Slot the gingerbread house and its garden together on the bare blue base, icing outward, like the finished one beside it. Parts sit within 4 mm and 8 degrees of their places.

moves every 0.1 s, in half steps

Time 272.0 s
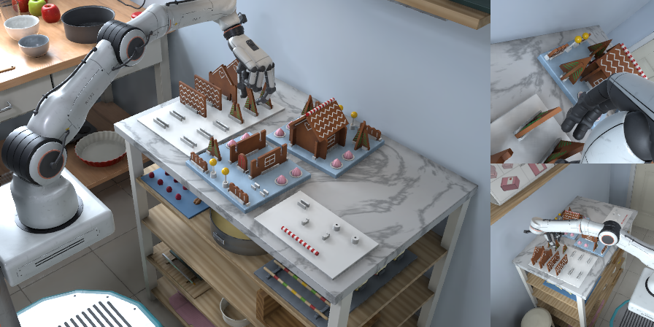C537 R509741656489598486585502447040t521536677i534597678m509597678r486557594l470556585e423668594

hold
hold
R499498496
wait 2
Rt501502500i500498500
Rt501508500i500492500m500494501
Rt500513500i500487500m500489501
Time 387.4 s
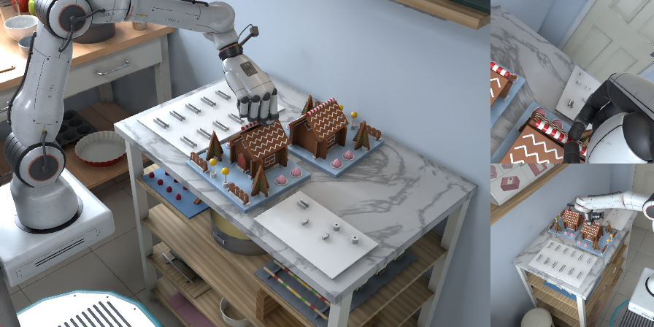C537 R512721585503600497564496423000t524553654i526578656m509564592r486560581l469559574e404628551

hold
hold
R498500499500502500500
R499504498500506500500i501496498
R501506498500506500500
R502506499500506500500
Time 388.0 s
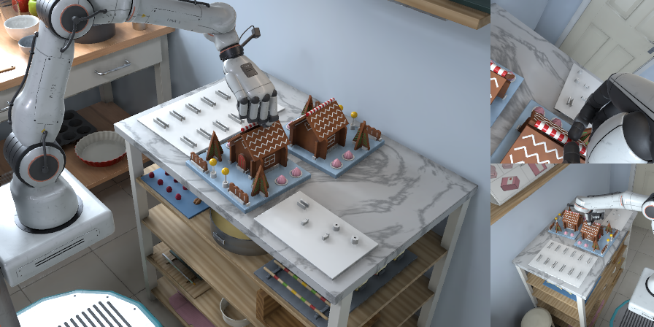C537 R512722585503600497562496421000t524553654i526578656m509564592r486560581l469559574e405628552

R501506498
R498508499
R498508499
R498508499
R499506498
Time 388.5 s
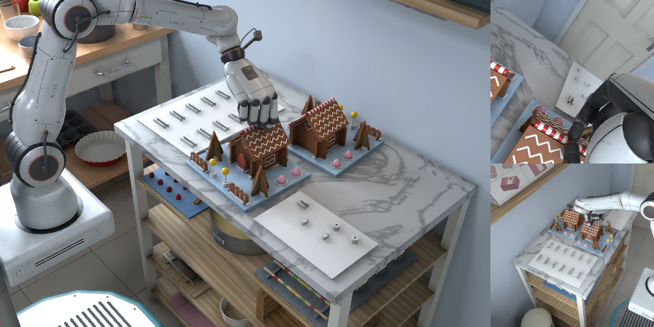C537 R512724585503600497560496420000t524553654i527578656m509564592r486560581l469559574e406629553

R499498498
hold
hold
R498498499
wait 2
Rt500502500i500498499
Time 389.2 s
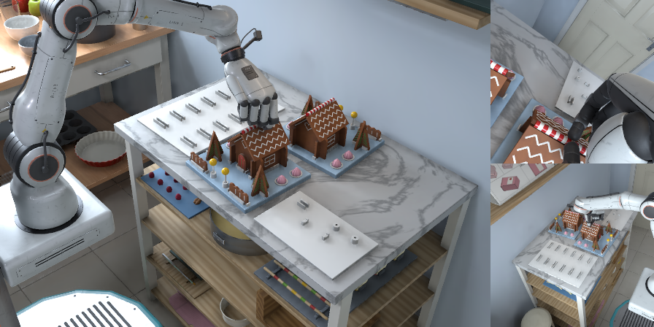C537 R512724585503600497560496420000t524553654i527577656m509564592r486560581l469559574e406629553

Rt500501500i500499500
Rt500499500i500501500
Rt500498500i500502500
Rt500497500i500503500
Rt500496500i500503500
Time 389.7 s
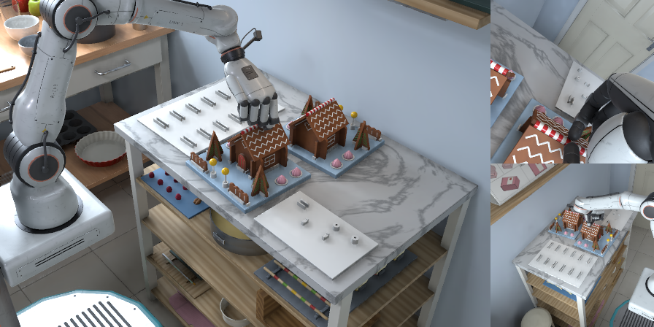C537 R512724585503600497560496420000t524551654i526580656m509564592r486560581l469559574e406629553

Rt500491500i499508500m500499504r500499503l500499502
Ri498509500m500499508r500497505l500500504
Ri498508500m500499510r500496506l500499505
Rm499500508r500497505
Rm499500503r500498504l500499502
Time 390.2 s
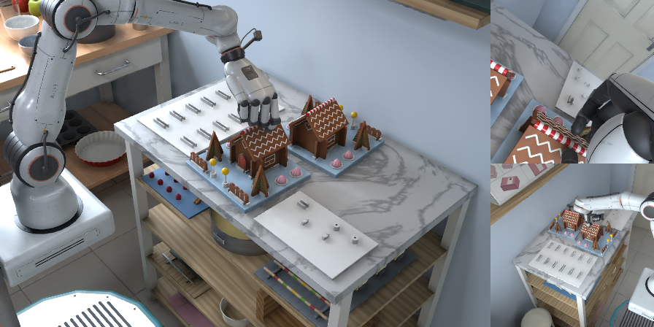C537 R512724585503600497560496420012t524542654i525590656m509562602r486556588l469557579e406629553

Rt500500501m500500503r500500503l501498505
R499492498r500500503
R499476498
R496466493500496500500m500500501r500501502l500500502
R494470477500484500500r500501502
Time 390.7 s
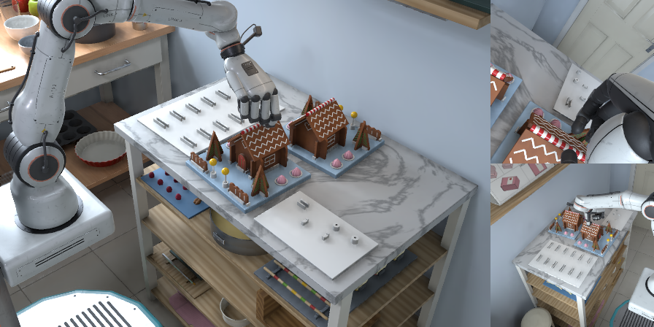C537 R512721585503600497561496421013t524542655i525591656m509562605r486556592l470555584e405628551

R494476463500474500500
R495480455500468500500
R493484454500464500500l501500500
R493488454499464502500
R493488452500464500500
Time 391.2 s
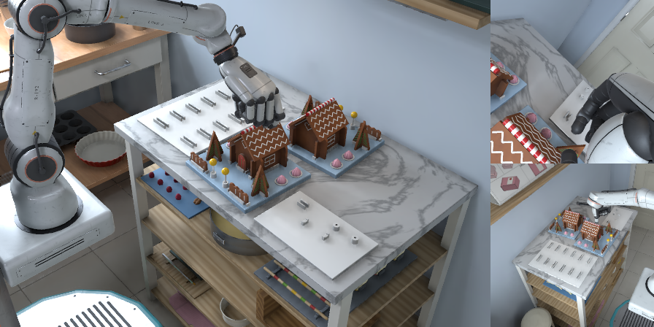C537 R511715573502600498582497443013t524542655i525591656m509562605r486557594l470556585e393623540

R494490450502464501500
R493490452502466501500
R493490452500464500500
R493490454500464500500
R493490454500466500500
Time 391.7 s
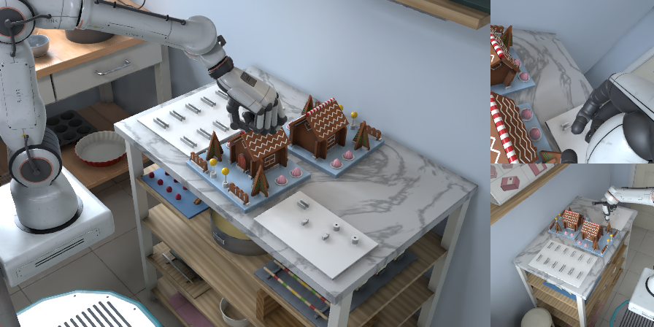C537 R510713560502600499597498476013t524542655i525591656m509562605r486557594l470556585e380621533

R494490457500468500500
R495492459502470501500
R496492463502474501500
R496494465500476500500
R495494467500476500500
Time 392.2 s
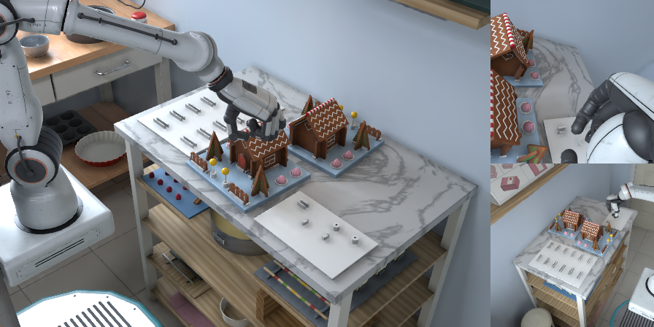C537 R509711549502600500600498503013t524542655i525591656m509562605r486557594l470556585e375621532

R495494469500476500500
R495492467500474500500
R495492467499474502500
R496494465499472502500
R496494463499472502500
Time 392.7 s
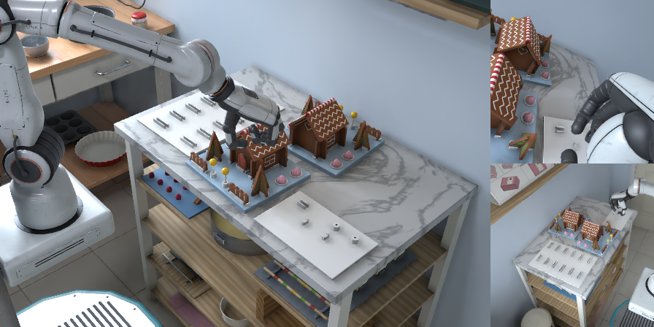C537 R508709540502600499596498528013t524542655i525591656m509562605r486557594l470556585e376621532

R495492459499470502500
R494492457501466502500
R496492457502466501500
R495492459500468500500
R496494465499472502500
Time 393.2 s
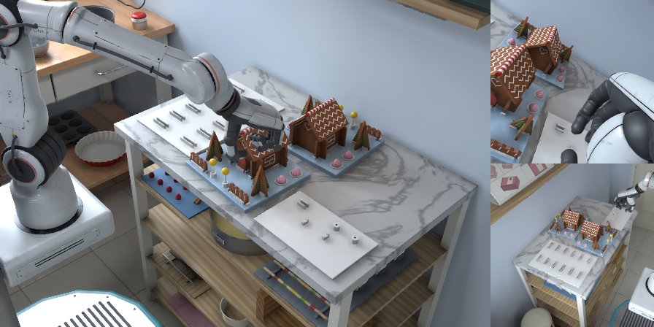C537 R507707529502600500583498556013t524542655i525591656m509562605r486557594l470556585e383622530

R497496476499482502500
R498498485499490502500
hold
hold
R498500499
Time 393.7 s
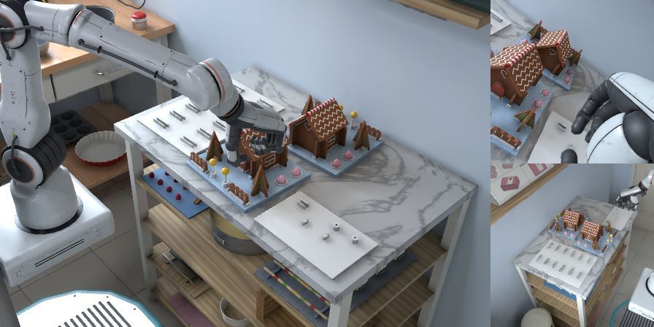C537 R507707525501600500578499563013t524542655i525591656m509562605r486557594l470556585e387622529

hold
hold
R498498501500498500500
R498500501
R499500502500500500500
hold
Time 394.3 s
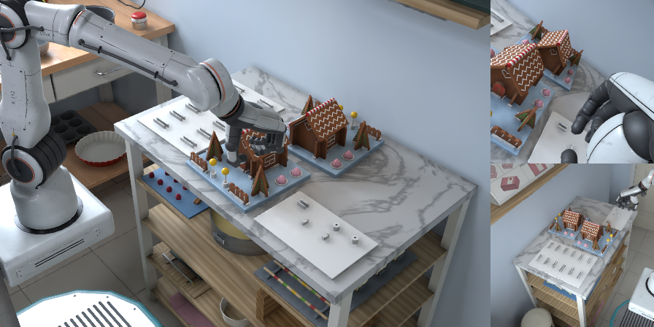C537 R507707525501600500577499564013t524542655i525591656m509562605r486557594l470556585e387622529

hold
hold
R495502509500506500500
R490506520500514500500t501503499i501498499m500500499r499501499l500500499
R486508533501522498500t500502500i500498500m500500501r499500500l500499500
R483512543501528498500t500501500i500499500l500500499
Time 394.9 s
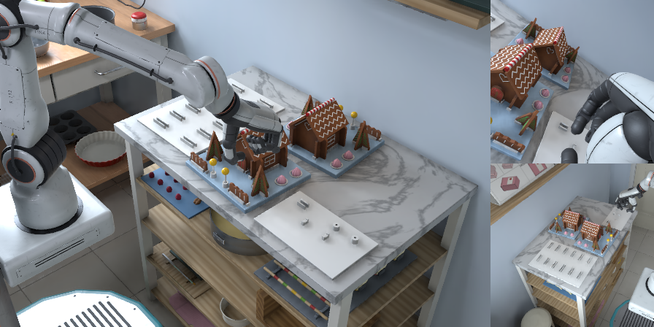C537 R505708529501600500583499556010t524544654i525590656m509562604r486557593l470556584e382621530

R479514548501532498500t500503499i500497499m500500497r500501497l500500497
R479514550501534498500t500501500i500498500m499500500r500500501l501500500
R479514548501532498500i500499500r500500501l500500501
R483512543501528498500t500502499i500498499m500500498r500500498l500500499
R484510539501526498500t501500500i500499500m500501501r500500501l500500501
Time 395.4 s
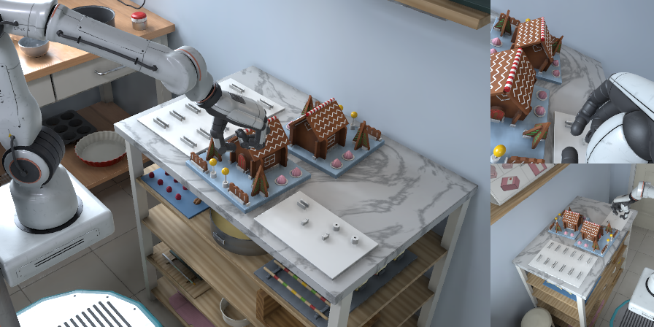C537 R500712542502600501596498528008t524546654i525588656m509561604r486557593l469555584e369622532

R485510537501524498500t500502499i500497499m500500499r500501498l501500499
R485510535501522498500t500499501i500501501m500500503r500500502l501500502
R488510532502522499500
R489510530502522501500i500501501
R487510530500520500500
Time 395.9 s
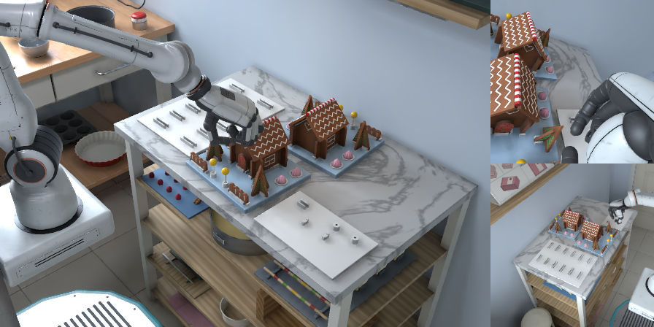C537 R496715551503600502600497507007t524546655i525588656m509561605r486557594l470555585e364622530

R486508531501520498500
R486510533502522501500
R487510536502524501500
R487512538500526500500
R483514543500528500500
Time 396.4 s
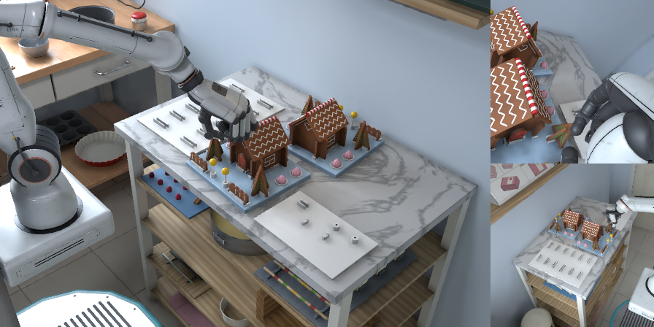C537 R492718561504600502599496485008t524546655i525588657m509561605r486557594l470555585e364622527

R482516547502532499500
R483516551502534499500
R480516553501536498500
R480518553500536500500
R480518554502536501500
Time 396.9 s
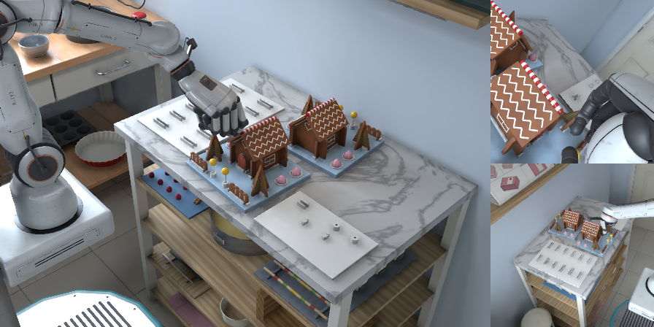C537 R487723575506600501588495453008t524546655i525588657m509561605r486557594l470555585e373621529

R480520554502536501500
R480520553502536501500
R481522549502534501500
R483524543503528503500
R490524528501520502500
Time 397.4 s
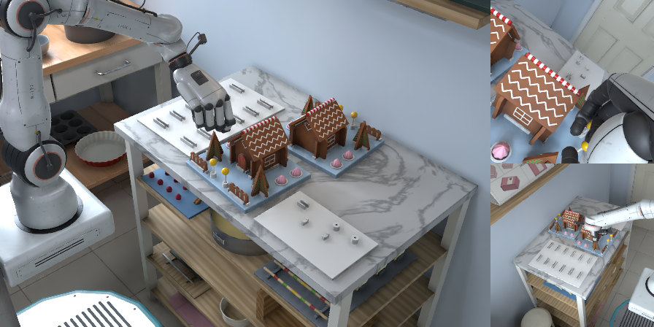C537 R481729589508600500569495428008t524546655i525588657m509561605r486557594l470555585e386622541

R494520515501512502500
R496512507
hold
R499500498502500501500
hold
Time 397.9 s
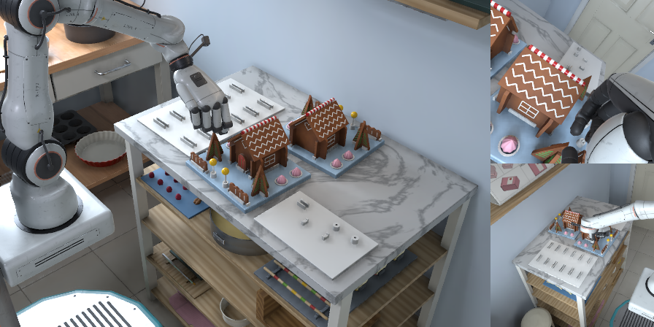C537 R480732591507600500565496424008t524546655i525588657m509561605r486557594l470555585e388623544

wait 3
R501498498
hold
R501498498
hold
hold
R501508498
R501518496500502500500
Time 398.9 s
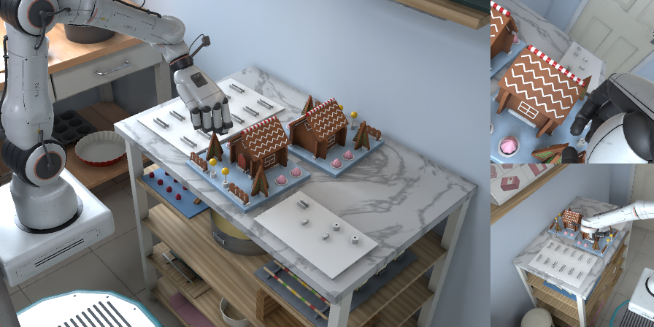C537 R481732591507600501565496424008t524546655i525588657m509561605r486557594l470555585e389623544

R501522496
R501522498
R500520500
R500516500
R498508499
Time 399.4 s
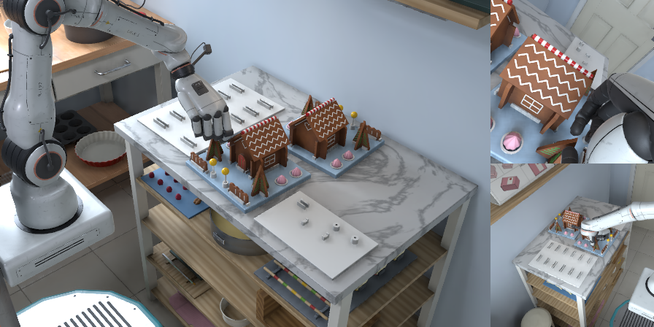C537 R481738591507600501564496423008t524546655i525588657m509561605r486557594l470555585e391624547

R499502498
hold
hold
Rt500503500i500497500
Rt500505500i500495500
Rt500505500i500495500
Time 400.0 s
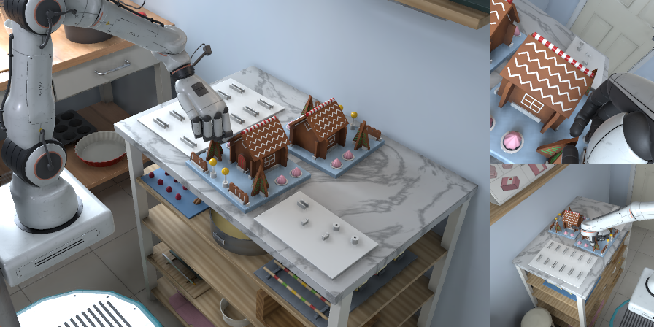C537 R481738591507600501564496423003t524549655i525585657m509561605r486557594l470555585e391624547

Ri501495500
Rt500502500i501495500
Rt500502500i501495500
Rt500503500i500495500
Rt500504500i500495500
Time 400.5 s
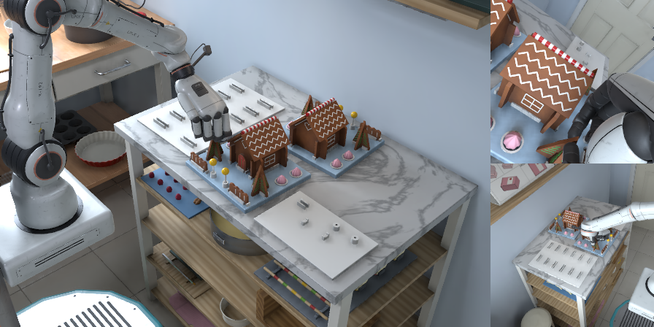C537 R481738591507600501564496423000t524553655i526579657m509561605r486557594l470555585e391624547

Rt500500499i500499499
Rt500501499i500497498m500500499r500500499l500500499
Rt501502498i501496497m500499495r500500496l501500496
hold
R500502500t501504498m500500495r500500496l501501496
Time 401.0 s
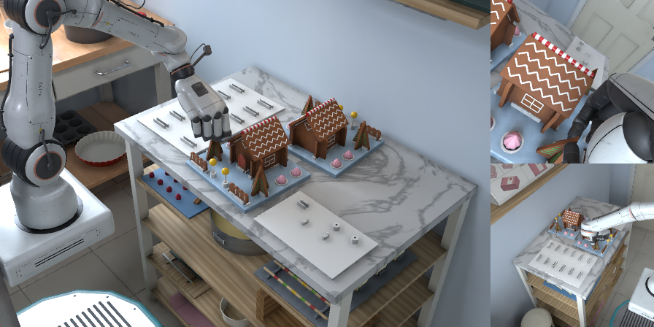C537 R481739591507600501564496423000t525553654i526577656m509561601r486557590l470556581e391624547

R500504500t500504499m500500495r500500496l501501496
R498504499r500500496
R499506498m500500496r500501496l500501497
R499506498m500500496r500501496l500501497
R499508498
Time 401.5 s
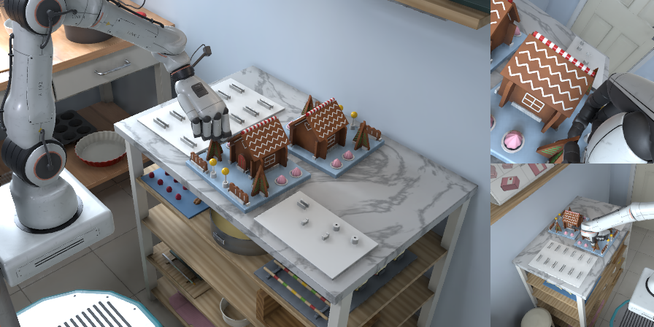C537 R481739591507600501564496423000t524554654i527577656m509561594r486557584l470557576e391624547

R498510499m500501497r499501497l500501498
R498512499
hold
R499514498i500497500m500501499r500502499
hold
R499516498
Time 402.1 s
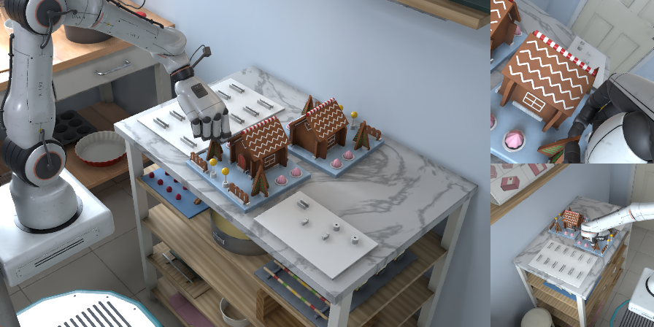C537 R481740591507600501564496423000t524554653i526577656m509563591r486560582l469558574e391624547

R499518498
R499520498
R499520498
R498522499
R496524499
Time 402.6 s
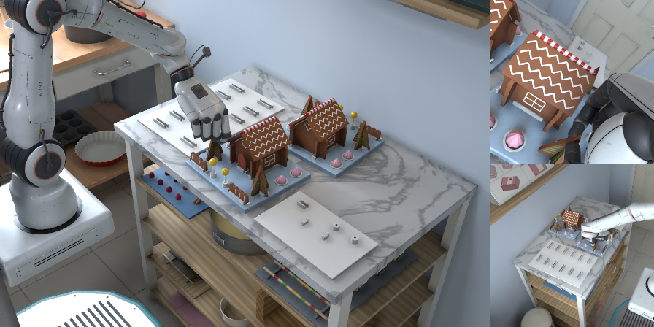C537 R481740591508600501564496423000t524554653i526577655m509563591r486560582l469558574e392624548

R497526497
R499528498
R498528499499502504500
R496530499
R496532499
R496534499
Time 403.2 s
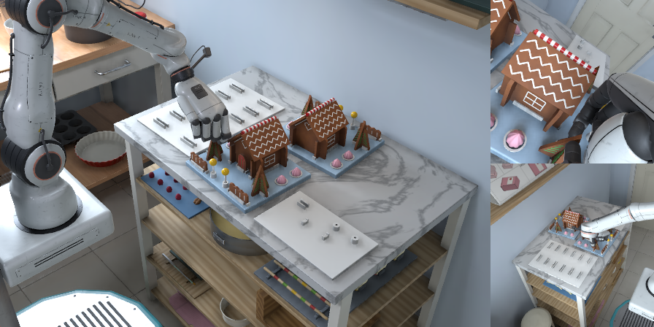C537 R481740591508600502563496423000t524554652i526578654m509563591r486560582l469558574e392624548

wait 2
R497524497
R497516497
R497508497
R499502498
R498502499
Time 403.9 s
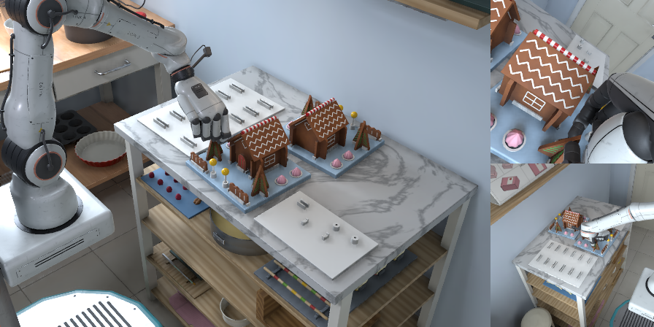C537 R481740591507600501563496423000t524554654i526577656m509563591r486560582l469558574e392624548

hold
hold
hold
R499502498t501502499
R499500498t500501500i500499500
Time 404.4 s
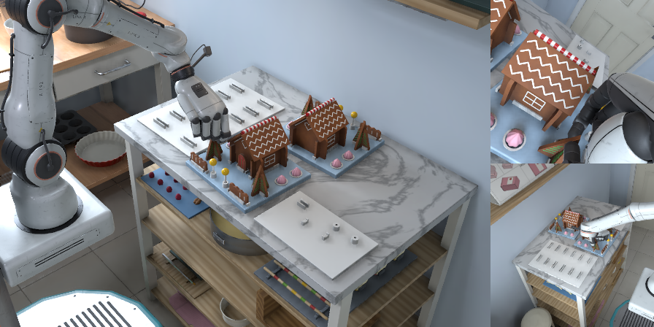C537 R480740591507600501564497423000t524554654i526577656m509563591r486560582l469558574e391624548

Rt500499500i500501500
R501498498t500499500
R498486499t500498500i500502500
R498472499t500498500i500502500
R498458499501500498500t500494500i499507499m500500502r500499502l500499502
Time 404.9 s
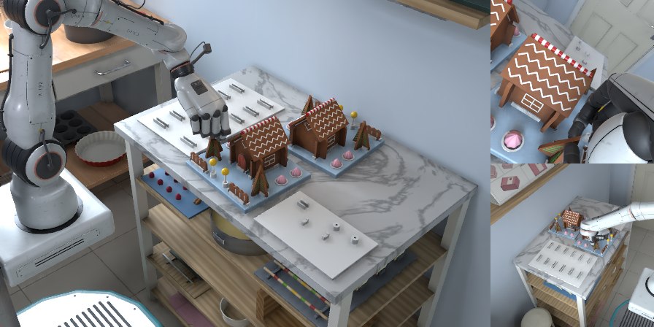C537 R480737591506600501563497423000t524551654i526580657m509563591r486560582l469558574e390624546

R498448499t501493500i499508500m500499508l500500504
R492434498499496502500t501495500i499507500m500499510r500496505l500500505
R481422494499492504500m499500509r500499508l500500504
R461422492499484504500m500500503r500499507l501497505
R444426492498476506500m500500503r500501505l501498505
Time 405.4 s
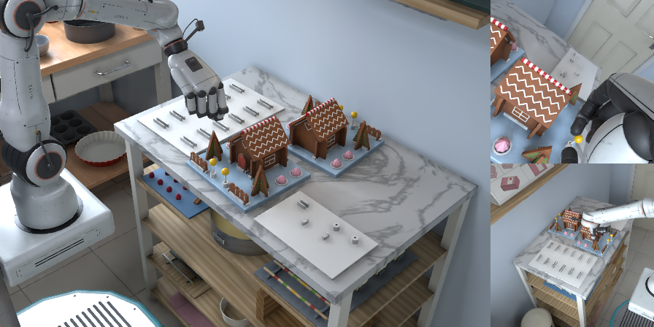C537 R476718591505600501569497427009t525545654i525588657m509562602r486557590l469557581e381622537

R438434490498474508500m500500503r500500503l501498504
R447446490498478508500r500500502
R462462493500484506500m500500502
R476478495501490504500m500500501r500500501
R488490497499494502500
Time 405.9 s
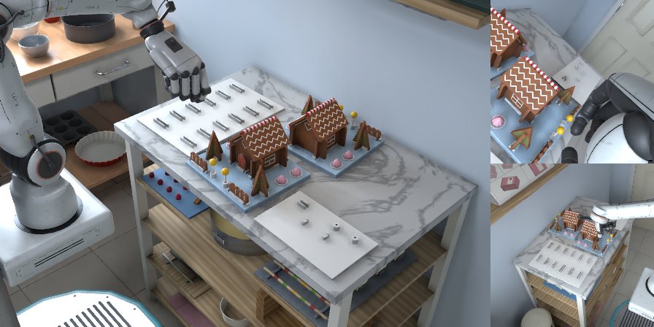C537 R463705589501600501581500441009t525545654i525588657m509561605r486557593l470555585e370622523

hold
R500500500499500502500
hold
hold
hold
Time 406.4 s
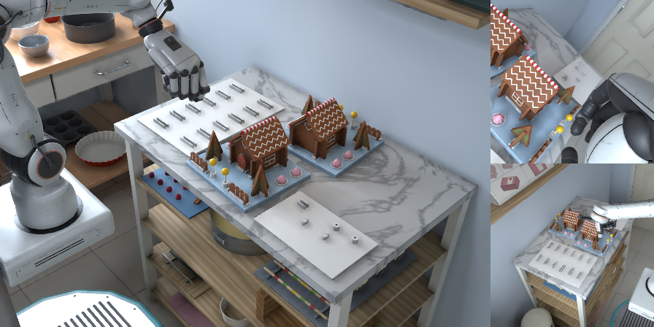C537 R462704589500600500582500442009t525545654i525588657m509561605r486557594l470555585e370622523

hold
hold
hold
hold
hold
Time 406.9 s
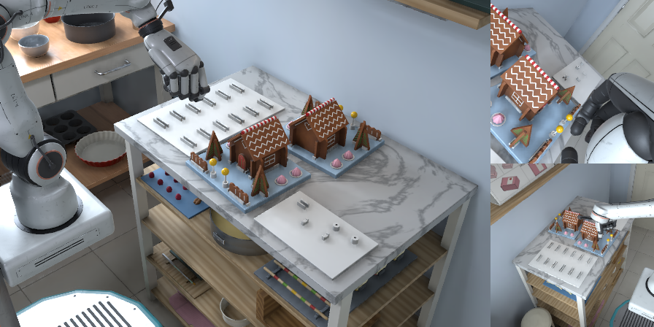C537 R462704589500600500582500442009t525545654i525588657m509561605r486557594l470555585e370622523

hold
hold
hold
hold
hold
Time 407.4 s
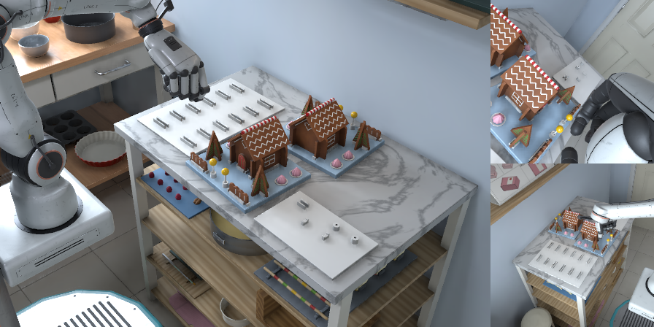C537 R462704589500600500582500442009t525545654i525588657m509561605r486557594l470555585e370622523

done
